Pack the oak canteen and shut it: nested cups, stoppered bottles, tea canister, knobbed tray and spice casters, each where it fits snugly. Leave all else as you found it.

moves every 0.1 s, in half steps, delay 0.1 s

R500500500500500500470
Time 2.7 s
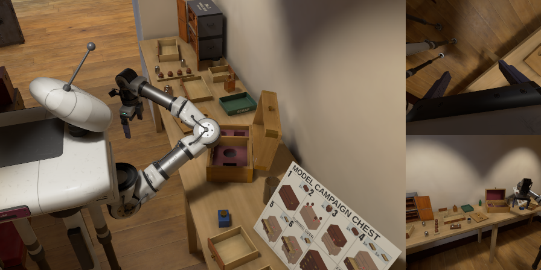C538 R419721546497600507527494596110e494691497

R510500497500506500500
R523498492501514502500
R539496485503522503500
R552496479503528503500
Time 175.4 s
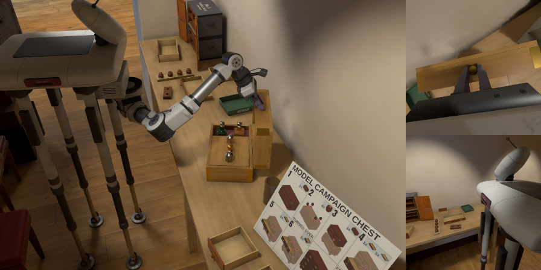C538 R546704555553585494490499400020e449705524

R396520513501498510500
R397532512500498508500
R404542512500498508500
R408552513500498508500
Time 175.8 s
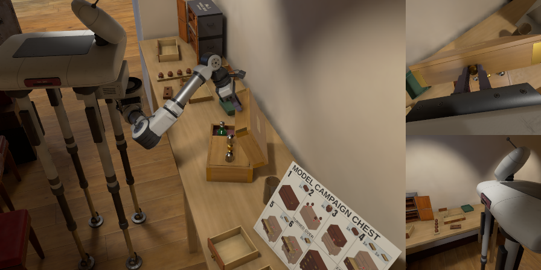C538 R524707557549587495491500400020e436709517

R414562512500498508500
R422572511502498508500
R432576511502500508500
R443580510
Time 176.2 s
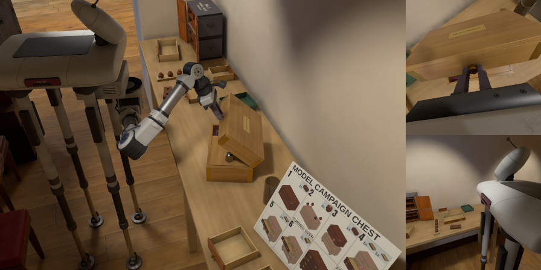C538 R505720559545589495491499400020e423717512

R455578509501498504500
R467568509501498504500
R479554508
R486544508
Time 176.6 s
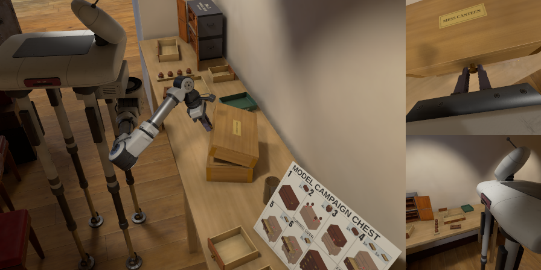C538 R495735559542591495491499400020e413728510

R491536507
R493528506501498502500
R495522505
R497518503499498502500
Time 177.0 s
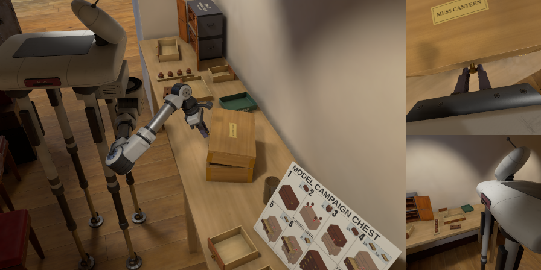C538 R492743560541591495491498400020e409734510

R499514504
R499510504
R499508502
R499506502
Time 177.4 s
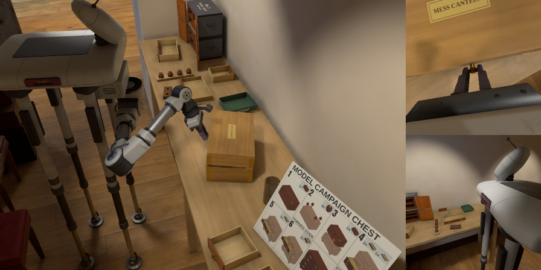C538 R491746560540592494491497400020e408735510

R501506502
R501506502
R501504502
R501504502
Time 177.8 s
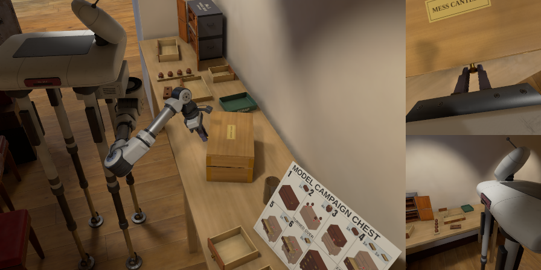C538 R491748560540592494491497400020e408736510

R501504502
R501504502
R501502502
R501502502
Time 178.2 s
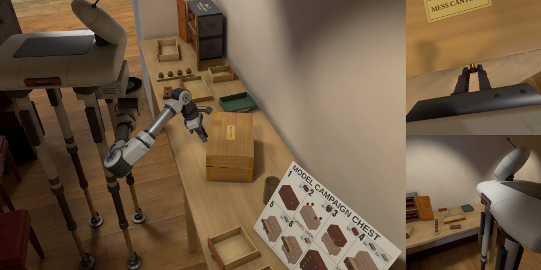C538 R491749560540592494491497400020e407737510

R501502502
hold
R501500502
hold
hold
R501500502500500500524
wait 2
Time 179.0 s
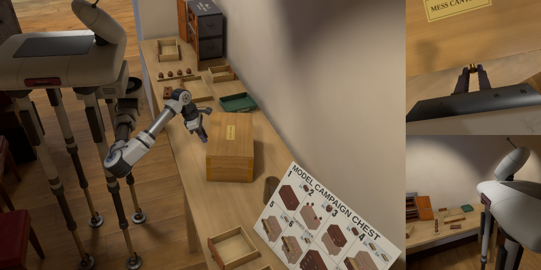C538 R491750560540592494491497400020e407737510

hold
hold
hold
R496488501e493482498
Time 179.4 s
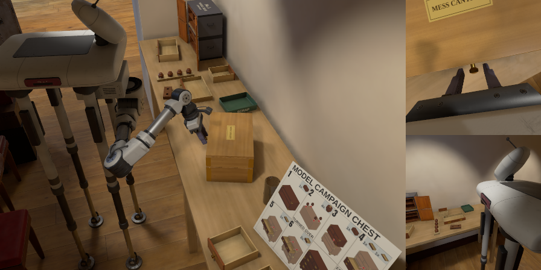C538 R491750560540592494491497400044e407737510

R492466500e482452495
R487438499499500498540
R484414500501500496540e463404502
R484402500502500493540
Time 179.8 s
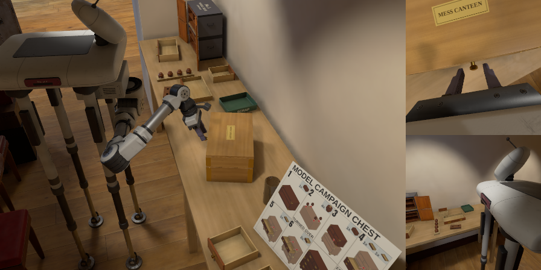C538 R489742560540591494491497400044e405729510

R484400500502500491540
R488414501502500491537
R492434500500500494500e487462506
R496460501501500496500e485468506
